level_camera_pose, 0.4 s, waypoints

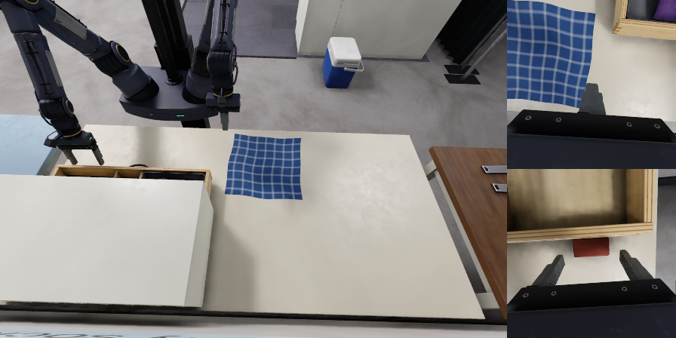R -629 768 492, 0 95 -31, -100 0 0, 93. L -91 651 577, -1 97 -26, -100 0 3, 0. Base. Camera 824, 2 85 52, 100 -2 0
R343692373500595469400500500093 L477663394499597474400500503000 B500500500

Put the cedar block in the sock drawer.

R343701370500595469400500502093
